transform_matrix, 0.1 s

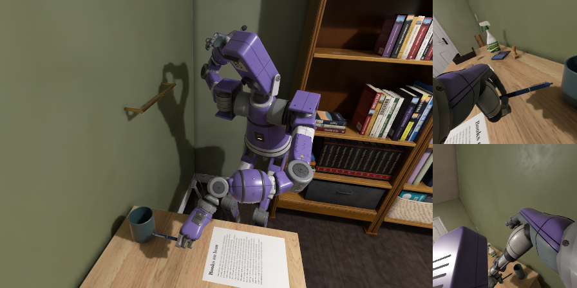R 172 -176 619, 74 58 -34, 67 -65 37, 96, tips 15 -12 123, 21 106 124, 4 106 125, -13 107 122. L 705 -9 78, 21 -26 -94, -97 -16 -17, 0, tips 18 -35 106, 19 -54 108, 6 -44 66, -10 -41 59. Camera 1082 309 752, -76 -41 -51, -50 87 4
right matrix: 0.004 0.669 0.743 0.172 0.499 -0.645 0.578 -0.176 0.866 0.369 -0.337 0.619; gripper: 0.096; thumb: 0.015 -0.012 0.123; index: 0.021 0.106 0.124; middle: 0.004 0.106 0.125; ring: -0.013 0.107 0.122
left matrix: 0.112 -0.972 0.207 0.705 -0.952 -0.165 -0.258 -0.009 0.285 -0.168 -0.944 0.078; gripper: 0.000; thumb: 0.018 -0.035 0.106; index: 0.019 -0.054 0.108; middle: 0.006 -0.044 0.066; ring: -0.010 -0.041 0.059

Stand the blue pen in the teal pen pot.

left matrix: -0.023 -0.970 0.242 0.718 -0.979 -0.028 -0.204 -0.026 0.205 -0.242 -0.949 0.121; thumb: 0.018 -0.038 0.105; index: 0.020 -0.051 0.107; ring: -0.010 -0.042 0.059
